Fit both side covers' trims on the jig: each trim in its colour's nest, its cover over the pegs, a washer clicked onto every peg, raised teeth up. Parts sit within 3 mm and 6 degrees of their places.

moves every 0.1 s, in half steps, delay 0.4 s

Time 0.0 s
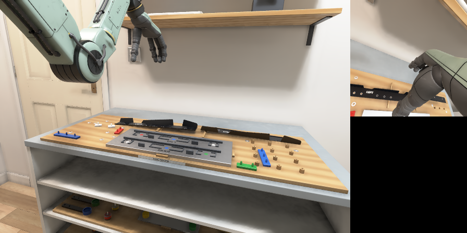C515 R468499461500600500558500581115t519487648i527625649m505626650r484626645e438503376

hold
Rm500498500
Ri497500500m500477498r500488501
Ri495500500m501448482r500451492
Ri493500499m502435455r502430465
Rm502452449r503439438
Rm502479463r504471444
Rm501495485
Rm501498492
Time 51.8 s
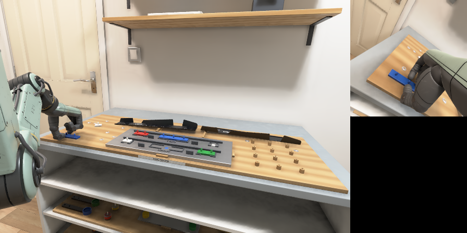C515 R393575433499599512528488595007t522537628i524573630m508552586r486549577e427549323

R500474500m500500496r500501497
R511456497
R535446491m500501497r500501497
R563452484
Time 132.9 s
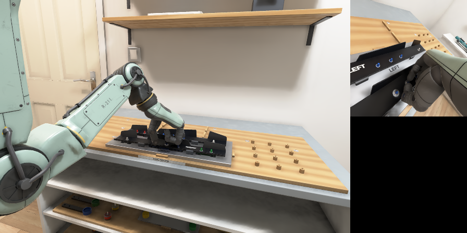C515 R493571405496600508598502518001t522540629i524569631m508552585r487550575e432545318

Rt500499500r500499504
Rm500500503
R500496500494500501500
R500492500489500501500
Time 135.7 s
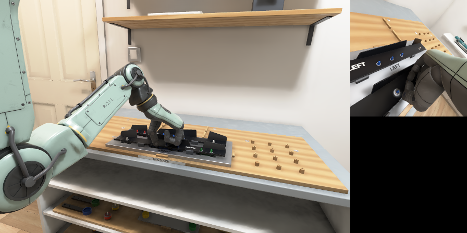C515 R492572405496600505598503518000t522544625i526566627m508552581r487549572e433545320

R497514499t501497503i499505503m500500507r500499506
R497504499t500493504i498510504m500500511r500498509
R499494498t500492504i498511504m500500508r500499507
R501484493t500492503i498510503m500500505r500500504
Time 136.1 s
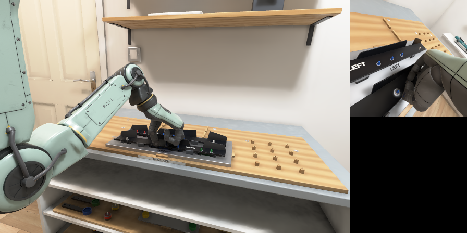C515 R492572405495600504598504518000t522544625i526566627m508552579r487550570e433545320

R503476489t500494501i499506501r500500502
R502482492t500497500i500501500
Rt500501500i500498500
R500500500
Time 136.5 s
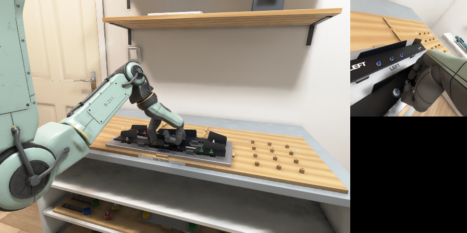C515 R492570404495600503598504518008t523537629i524577631m508552589r487548579e434545321

hold
R500498500i500498500
R498484501t500504500i501495500
R494470506i501495500
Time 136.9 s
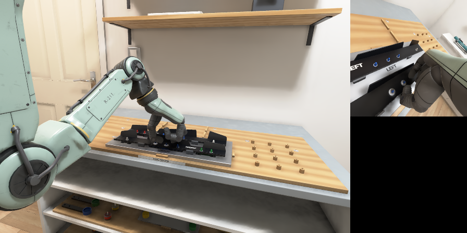C515 R492568403495600503598504518009t522536629i523577631m508552590r487548580e434545321

R475470525i501495500
R455478547502500499500t500502500i501495500
R440490560i501495500
R430498568502500499500t499503500i500495500
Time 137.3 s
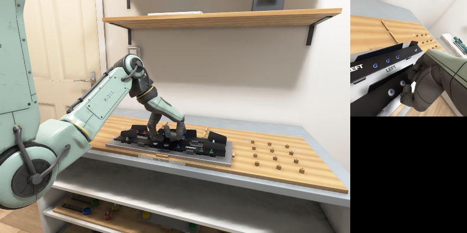C515 R492564404495600503598504518005t522539629i524573631m508552590r487548580e434545322

R427502572504500500500t500504500i500495500
R429502571t500505499i500496499
R429500571503498501500t500505499
R429500571504498500500t500505500i500498500
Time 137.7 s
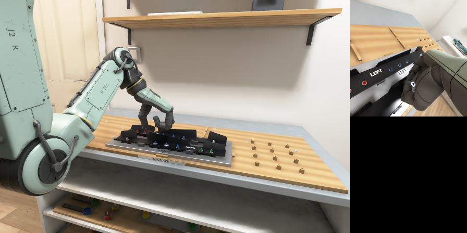C515 R477561418497600504598502518000t522542629i525566631m508552590r487548580e436545330

R429502571504500500500t500504500
R429500571504500500500t500500499i500499500
R429500571t500501499i500498499m500500499r500500499
R433504569503500501500m500500498r500501498
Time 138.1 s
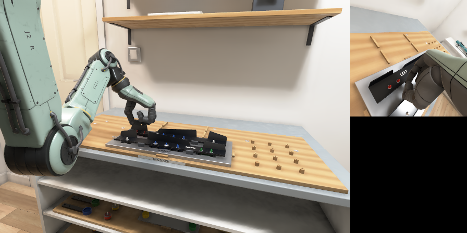C515 R464561432497600507598501518000t522546629i525563631m508552590r487548580e435543342

R440518560504500500500m500500497r500501497
R448532551
R465534535
R479528520
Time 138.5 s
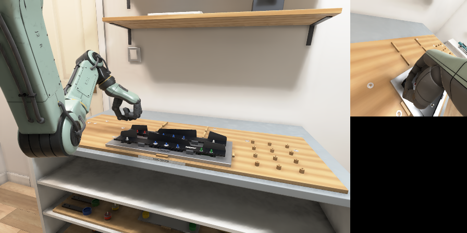C515 R446562449499600509598500518000t522547629i525563631m508552588r487549578e430540355

R492516507
R500504500503498501500
hold
hold
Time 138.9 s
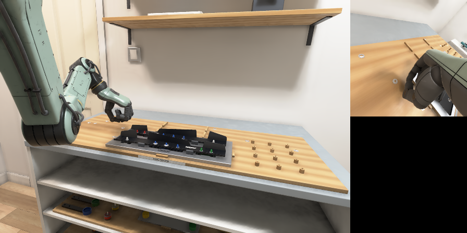C515 R439568456499600510598499518000t522547629i525563631m508552587r487549577e427538360

hold
Rt500498500i500503500
Rt500492500i499510500m500500502r500499502
Rt500488501i498514499m500500503r500499503
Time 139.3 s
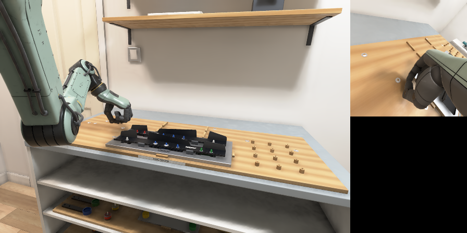C515 R439569456498599511598500519000t522547629i525563631m508552587r487549577e427538360

Rt500490500i498512499
Ri499507500
hold
hold
hold
